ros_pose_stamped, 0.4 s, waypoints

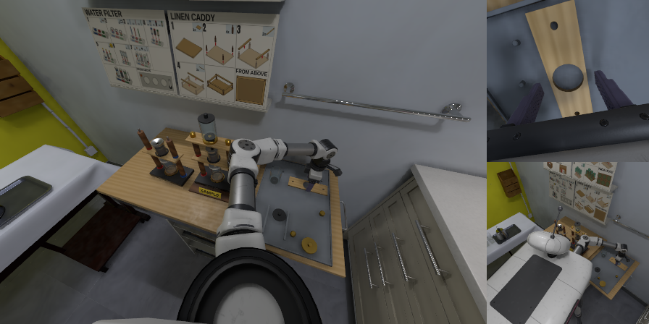R 748 -287 8, 0 0 -100, -97 26 0, 77. Base. Head 4 47. Camera 249 6 669, 68 5 -73, 7 -100 0
pose: {position: {x: 0.7481, y: -0.2873, z: 0.0076}, orientation: {x: 0.608, y: -0.794, z: -0.001, w: 0.001}}
gripper: {position: 0.0767}
base: {forward: 0.0000, left: 0.0000, turn_left: 0.000}
head: {pan: 0.071, tilt: 0.820}

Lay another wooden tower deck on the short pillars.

pose: {position: {x: 0.7480, y: -0.2876, z: -0.0100}, orientation: {x: 0.608, y: -0.794, z: 0.000, w: 0.001}}
gripper: {position: 0.0718}
base: {forward: 0.0000, left: 0.0001, turn_left: 0.000}
head: {pan: 0.069, tilt: 0.819}
